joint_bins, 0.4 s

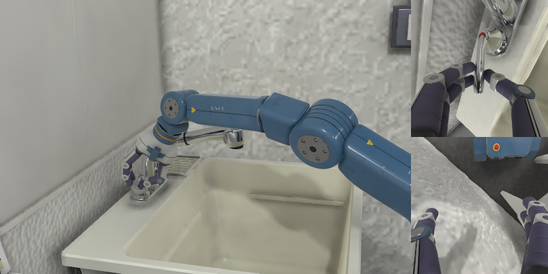R joints 171 0 119 0 -52 -90, 432 -225 863, -3 0 -100, 0 100 0, 126, tips 0 -75 146, 12 74 147, -12 74 147. L joints 135 32 42 -28 -52 35, 711 605 951, 50 31 -81, -41 -74 -53, 10, tips 0 14 146, 12 -14 147, -12 -12 147. Torso joints 503. Camera -365 984 1392, 85 -44 -29, -47 -88 -3

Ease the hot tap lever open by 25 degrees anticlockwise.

128 128 128 128 128 128 255 128 128 128 128 128 128 128 128 128 127 128 127 130 129 127 14 128 130 128 128 129 128 128 131 128 128
